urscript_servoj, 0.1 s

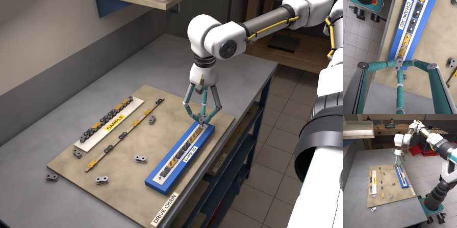R joints -31 107 41 139 100 -82 70, 416 -321 73, 0 0 -100, 98 -19 0, 14, tips 0 -17 200, 10 6 199, -10 7 199. Torso joints 276. Base. Camera 104 314 694, 43 -63 -65, -84 -54 -3
servoj([-0.5469, 1.8600, 0.7071, 2.4276, 1.7478, -1.4320, 1.2133])
rq_move(234)
set_thumb([0.000, -0.017, 0.200])
set_index([0.010, 0.006, 0.199])
set_middle([-0.010, 0.007, 0.199])
set_torso([0.276])
set_base([0.000, 0.000, 0.0000])

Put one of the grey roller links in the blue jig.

servoj([-0.5621, 1.8866, 0.7099, 2.4275, 1.7487, -1.4079, 1.1340])
rq_move(255)
set_thumb([0.000, -0.011, 0.198])
set_index([0.011, 0.005, 0.199])
set_middle([-0.010, 0.002, 0.198])
